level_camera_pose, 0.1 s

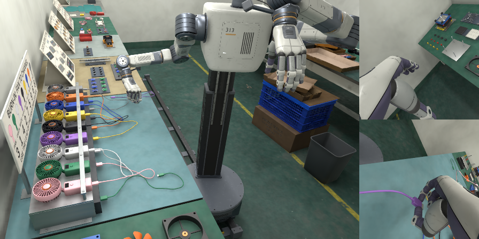R -220 736 1299, -14 98 -15, 75 0 -66, 3, tips 18 35 105, 19 60 108, 6 45 63, -10 43 56, -22 42 51. L 277 293 691, 0 100 0, -4 0 100, 96, tips 15 12 123, 21 -106 124, 4 -106 125, -13 -107 122, -28 -104 102. Base. Camera 791, 3 54 84, 100 -5 0
R445684575486598485575500434003t500500500i500500500m500500500r500500500l500500500 L569573423500600500496500600096t500500500i500500500m500500500r500500500l500500500 B500500500

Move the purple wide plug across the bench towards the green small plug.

R451684561486598484575500434000t501508496i501491495m500500501
